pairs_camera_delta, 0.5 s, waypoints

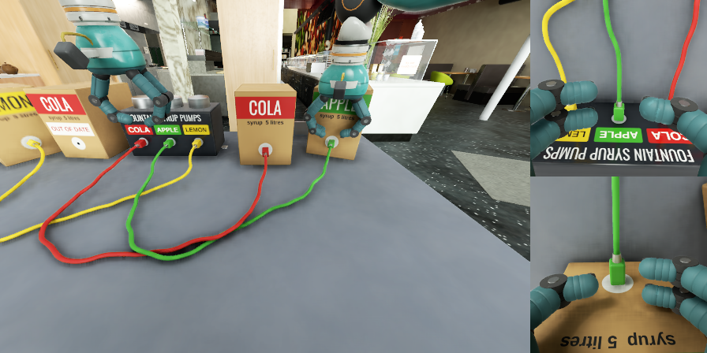R 156 -94 428, 4 79 62, -94 -18 29, 31, tips 0 -24 129, 12 23 130, -12 25 130. L -236 -100 352, 1 79 62, -100 -1 4, 31, tips 0 24 130, 12 -23 131, -12 -23 131. Base. Head 0 32. Camera 958, 0 -85 -53

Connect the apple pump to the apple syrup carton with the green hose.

R: position x=-7 y=-75 z=-76 rotation rx=-0.1 ry=+0.1 rz=+0.0 thumb thumb_x=+0 thumb_y=+0 thumb_z=+0 index index_x=+0 index_y=+1 index_z=+0 middle middle_x=+0 middle_y=-2 middle_z=+1 | L: position x=+0 y=+0 z=+0 grip=-1 thumb thumb_x=+0 thumb_y=+0 thumb_z=+0 index index_x=+0 index_y=+0 index_z=+0 middle middle_x=+0 middle_y=+0 middle_z=+0 | base forward=+0 left=+0 turn_left=+0.0
